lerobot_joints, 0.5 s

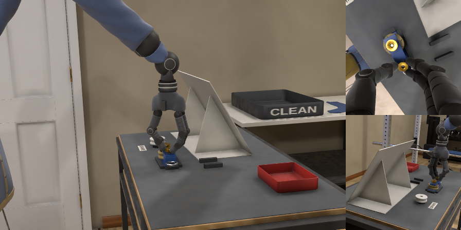R joints 148 -2 -146 105 -23 45 -146, 712 59 87, 0 -1 -100, 94 -33 0, 17, tips 0 -24 176, 15 15 178, -15 16 178. Torso joints 460. Camera 721 -1333 464, 0 98 -20, 100 -1 -3
{"j1.pos": 148.1, "j2.pos": -2.5, "j3.pos": -145.8, "j4.pos": 104.9, "j5.pos": -22.6, "j6.pos": 44.7, "j7.pos": -146.0, "grip.pos": 11, "thumb_x.pos": 0.0, "thumb_y.pos": -24.1, "thumb_z.pos": 176.3, "index_x.pos": 15.2, "index_y.pos": 14.9, "index_z.pos": 178.0, "middle_x.pos": -15.2, "middle_y.pos": 15.8, "middle_z.pos": 178.3, "t1.pos": 460.1}

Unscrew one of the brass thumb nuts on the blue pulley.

{"j1.pos": 144.8, "j2.pos": 1.4, "j3.pos": -140.0, "j4.pos": 104.4, "j5.pos": -32.1, "j6.pos": 43.3, "j7.pos": -115.1, "grip.pos": 18, "thumb_x.pos": 0.0, "thumb_y.pos": -28.7, "thumb_z.pos": 176.5, "index_x.pos": 15.2, "index_y.pos": 20.3, "index_z.pos": 178.3, "middle_x.pos": -15.2, "middle_y.pos": 20.3, "middle_z.pos": 178.5, "t1.pos": 461.3}
